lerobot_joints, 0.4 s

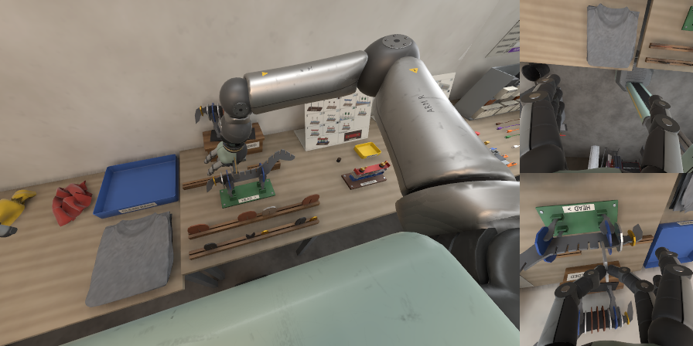R joints 101 23 -102 109 -71 -12 86, 545 -30 264, 33 12 -94, -2 99 12, 0, tips 0 -8 144, 23 78 145, 0 8 146, -23 81 144. L joints 14 135 -4 125 -72 42 -146, 340 447 460, 0 0 -100, 0 -100 0, 126, tips 0 76 145, 23 -74 147, 0 -74 147, -23 -74 147. Torso joints 887. Base. Head -16 53. Camera 125 -18 755, 57 -17 -80, -28 -96 0
{"right_j1.pos": 100.8, "right_j2.pos": 23.0, "right_j3.pos": -102.2, "right_j4.pos": 109.3, "right_j5.pos": -70.7, "right_j6.pos": -12.2, "right_j7.pos": 85.6, "right_grip.pos": 0, "right_thumb_x.pos": 0.0, "right_thumb_y.pos": -8.3, "right_thumb_z.pos": 144.3, "right_index_x.pos": 23.0, "right_index_y.pos": 77.5, "right_index_z.pos": 145.4, "right_middle_x.pos": 0.0, "right_middle_y.pos": 7.5, "right_middle_z.pos": 146.0, "right_ring_x.pos": -23.0, "right_ring_y.pos": 81.1, "right_ring_z.pos": 144.2, "left_j1.pos": 14.4, "left_j2.pos": 134.9, "left_j3.pos": -4.4, "left_j4.pos": 124.8, "left_j5.pos": -71.8, "left_j6.pos": 42.3, "left_j7.pos": -145.8, "left_grip.pos": 100, "left_thumb_x.pos": 0.0, "left_thumb_y.pos": 75.7, "left_thumb_z.pos": 144.9, "left_index_x.pos": 23.0, "left_index_y.pos": -74.1, "left_index_z.pos": 146.5, "left_middle_x.pos": 0.0, "left_middle_y.pos": -74.1, "left_middle_z.pos": 146.5, "left_ring_x.pos": -23.0, "left_ring_y.pos": -74.1, "left_ring_z.pos": 146.5, "t1.pos": 886.7, "forward.pos": 0.0, "left.pos": 0.0, "turn_left.pos": 0.0, "pan.pos": -16.1, "tilt.pos": 53.3}

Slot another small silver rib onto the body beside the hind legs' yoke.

{"right_j1.pos": 100.3, "right_j2.pos": 22.8, "right_j3.pos": -102.5, "right_j4.pos": 108.4, "right_j5.pos": -70.7, "right_j6.pos": -11.7, "right_j7.pos": 84.4, "right_grip.pos": 0, "right_thumb_x.pos": 0.0, "right_thumb_y.pos": 5.0, "right_thumb_z.pos": 137.9, "right_index_x.pos": 23.0, "right_index_y.pos": 77.4, "right_index_z.pos": 145.5, "right_middle_x.pos": 0.0, "right_middle_y.pos": -12.8, "right_middle_z.pos": 135.0, "right_ring_x.pos": -23.0, "right_ring_y.pos": 81.4, "right_ring_z.pos": 144.1, "left_j1.pos": 14.4, "left_j2.pos": 134.9, "left_j3.pos": -4.4, "left_j4.pos": 124.8, "left_j5.pos": -71.8, "left_j6.pos": 42.3, "left_j7.pos": -145.8, "left_grip.pos": 100, "left_thumb_x.pos": 0.0, "left_thumb_y.pos": 75.7, "left_thumb_z.pos": 144.9, "left_index_x.pos": 23.0, "left_index_y.pos": -74.1, "left_index_z.pos": 146.5, "left_middle_x.pos": 0.0, "left_middle_y.pos": -74.1, "left_middle_z.pos": 146.5, "left_ring_x.pos": -23.0, "left_ring_y.pos": -74.1, "left_ring_z.pos": 146.5, "t1.pos": 886.8, "forward.pos": -0.1, "left.pos": 0.1, "turn_left.pos": 0.0, "pan.pos": -16.0, "tilt.pos": 53.3}
